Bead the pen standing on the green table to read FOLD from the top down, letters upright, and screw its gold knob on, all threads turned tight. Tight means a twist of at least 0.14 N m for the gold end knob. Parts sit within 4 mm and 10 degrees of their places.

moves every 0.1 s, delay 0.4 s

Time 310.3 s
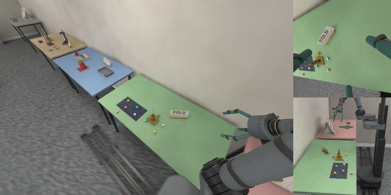C547 R613639331480585549595530488128e583543276

hold
B500504502
B500513505
B500526510
B500539516
B501549521
B502556523
B502561525
B504562526
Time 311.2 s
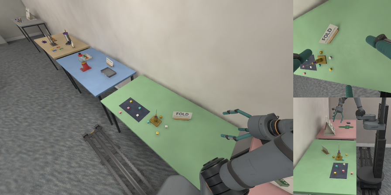C547 R612640332479585549595530488128e585543275

B506559525
B505554523
B505548520
B506538516
B505527511
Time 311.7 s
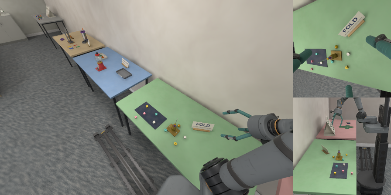C547 R613639331480585549595529488128e587543273

B502514506
hold
hold
hold
hold
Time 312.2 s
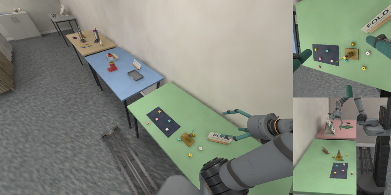C547 R613640331480585548595529487128e584543274

hold
hold
hold
hold
hold
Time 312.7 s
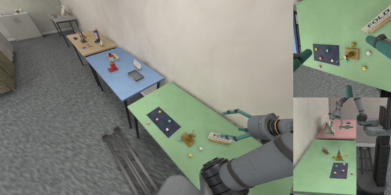C547 R613639331480585549595530488128e583543276

hold
R500501500
R500506500e500506500
R500512500e500512500
R500518500e500518500
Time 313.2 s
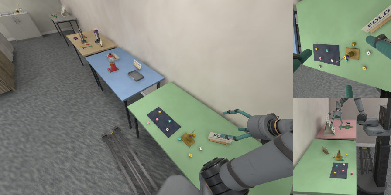C547 R613639331480585549595530488128e583543276

R500522500e501521500
R500526500e502523501
R500526500e502522501
R500522500e500521500
R500520500e499520500
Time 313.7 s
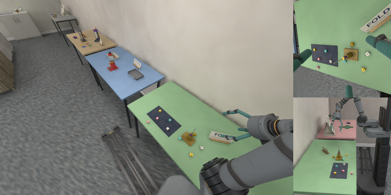C547 R613640331480585549595530488128e584543276

R500518500e499520500
R500519500e499520500
R500520500e500520500
R500520500e500520500
R500519500e500520500
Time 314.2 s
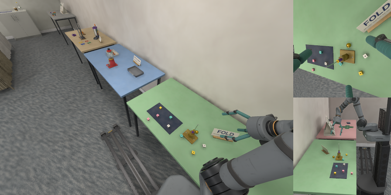C547 R613641331480585549595530488128e584542277

R500520500e500520500
R500520500e500520500
R500519500e499520500
R500519500e499520500
R500517500e499520499
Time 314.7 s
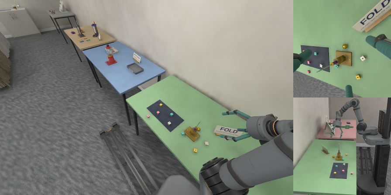C547 R613641331480585549595530488128e584543277

R500513500e497518498
R500507500e498510499
hold
hold
hold
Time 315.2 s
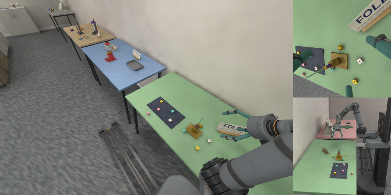C547 R613640331480585549595530488128e584542276

hold
R499501499500500500460
R495504498499499499460
R490508497498498498460
R488513497496494495460
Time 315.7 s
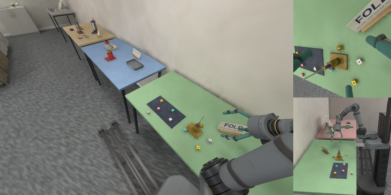C547 R613640331480585549595530488128e583543276

R489516496493491492460
R491518496491490491460
R492518496490489491460
R494517496490488491460
R495517497490488492460
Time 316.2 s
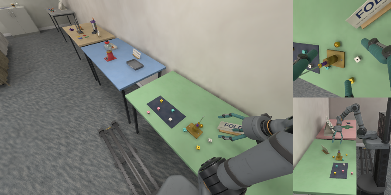C547 R609644330482588544597524493104e581543277

R495517497490488492467
R495517497490488492500
R495517497490488493500
R495517497489488494500
R496519497490490495500
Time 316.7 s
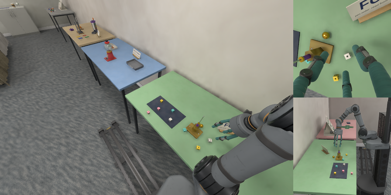C547 R605653328489597524599508511059e577544283

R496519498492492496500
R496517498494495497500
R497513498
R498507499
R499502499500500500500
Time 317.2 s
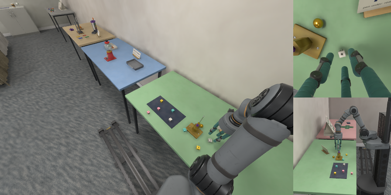C547 R603663326498600504595501531039e576547292

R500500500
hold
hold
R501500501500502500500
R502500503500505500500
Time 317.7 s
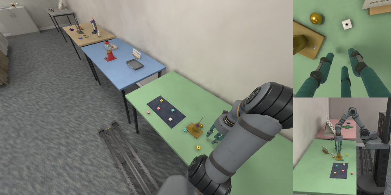C547 R601668326500600500594500534039e576550297

R503500506500508500500
R505500508500511500500
R505500509500513500500
R506501509500514500500
R505501509500514500500
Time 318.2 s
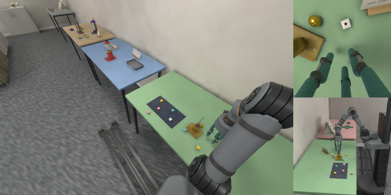C547 R602668327499600500596500530039e576550297

R505500509500514500500
R505500509500514500500
R506500509500514500500
R506501509500514500500
R505501509500514500500
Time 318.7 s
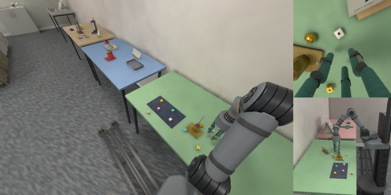C547 R605668332499600500600501502040e578553301

R505500509500513499500
R505500509500513499500
R505501508501513500500
R504501507501511500500
R504500505500508500500
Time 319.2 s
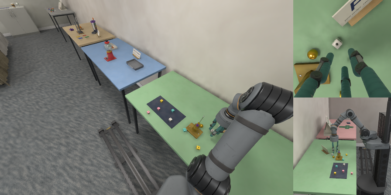C547 R608668337499600499597501478039e580555303

R502500503500505500500
R501500502
hold
hold
R501502501500502500500
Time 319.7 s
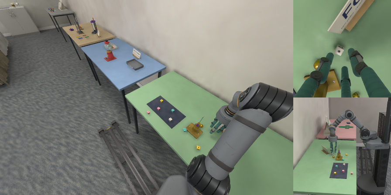C547 R610668340499600500591500459040e581557305

R502503502500505500500
R503504503500508500500
R503505504500510500500
R502509504500508500500
R501514502500505499500
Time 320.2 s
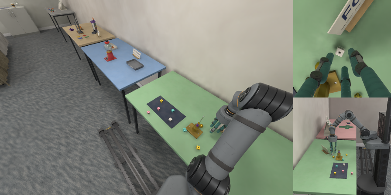C547 R610669341499600500590501456039e581558306

R501514501
R500511500500501500460
R501506500
R501503500
hold
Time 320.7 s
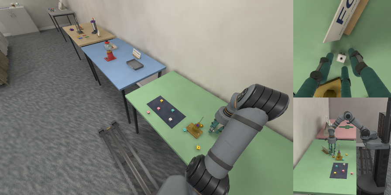C547 R611675342500600500583500444040e583562309

hold
hold
hold
hold
R500493500
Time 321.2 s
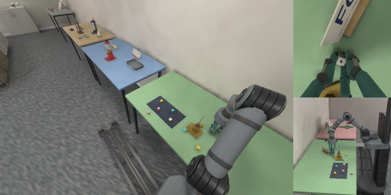C547 R612677343500600500583500444023e584563310

R499484500
R494472500502497498500
R489463501504493497500
R486460501505489496500
R485464500504486495500
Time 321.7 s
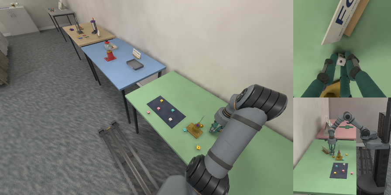C547 R611674342500600500583500444022e583562309

R485467500503484496500
R484468501501483497500
R483468501499483498500
R482468501498483499500
R481469500497483501500
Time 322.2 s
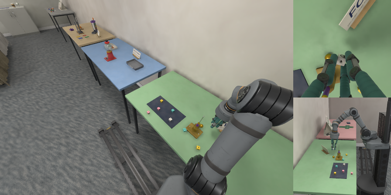C547 R605655343507599509592497460022e571550299

R481470500496483502500
R479470500495484503500
R477470500493486504500
R475472500494489503500
R475476500495493503500
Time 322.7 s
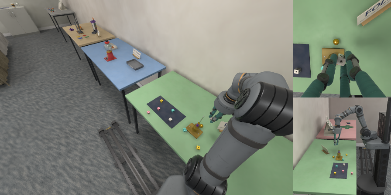C547 R595637343506599509600495492022e562544290

R480487500
R487497500499499501500
hold
hold
R500500500
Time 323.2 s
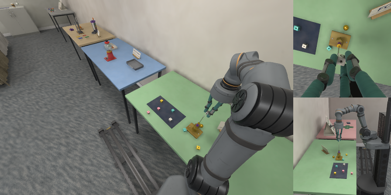C547 R583622342501600500599499513022e558543289

hold
R500501501
R501506501
R503510502500499500500
R504513502500498500500
R503514502
